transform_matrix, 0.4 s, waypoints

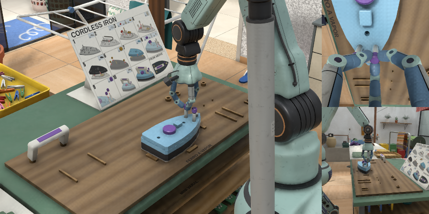R 373 -96 120, -2 1 -100, 85 -52 -2, 11, tips 0 -14 146, 11 6 145, -12 6 145. Base. Camera -476 990 912, 57 -65 -50, -75 -66 0
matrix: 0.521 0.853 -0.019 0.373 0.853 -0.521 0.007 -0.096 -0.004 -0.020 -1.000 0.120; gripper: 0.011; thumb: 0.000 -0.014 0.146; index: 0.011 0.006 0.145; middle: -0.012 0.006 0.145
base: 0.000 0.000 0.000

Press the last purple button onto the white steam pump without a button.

matrix: 0.521 0.853 -0.020 0.373 0.853 -0.521 0.008 -0.096 -0.004 -0.021 -1.000 0.126; gripper: 0.000; thumb: 0.000 0.001 0.138; index: -0.006 -0.004 0.134; middle: 0.006 -0.004 0.134
